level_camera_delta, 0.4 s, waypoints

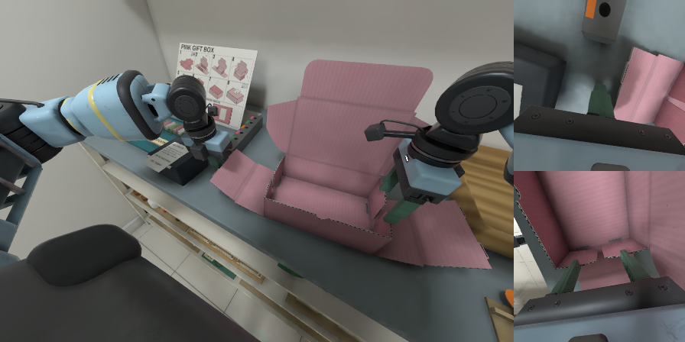R 272 285 214, 0 100 2, 38 -2 92, 73. L -111 335 369, 13 99 9, 92 -8 -38, 0. Base. Head 27 43. Camera 374, 0 68 73, 100 0 0

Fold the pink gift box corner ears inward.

R501507501499500500501 L508500495500500500501 B500500500
